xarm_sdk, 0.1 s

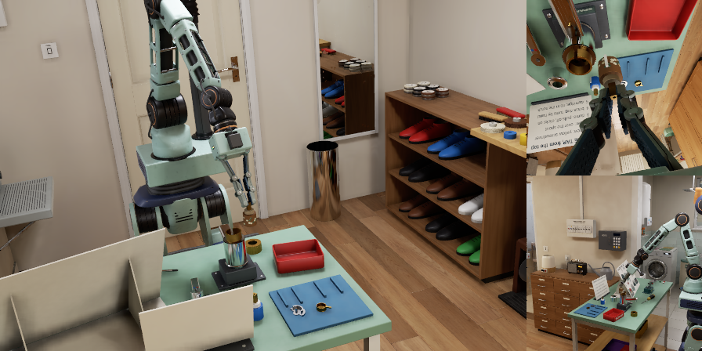R 532 93 222, 54 5 -84, -9 100 0, 9. Base. Camera 1865 -289 838, -88 29 -37, 34 94 -8
arm.set_servo_cartesian([531.9, 93.2, 221.8, -180.0, 33.0, -174.9])
arm.set_gripper_position(56)
base.move(0.0, 0.0, 0.0)

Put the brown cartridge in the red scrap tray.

arm.set_servo_cartesian([532.5, 138.5, 201.2, -180.0, 32.5, -168.1])
arm.set_gripper_position(0)
base.move(0.2, -0.2, 0.0)
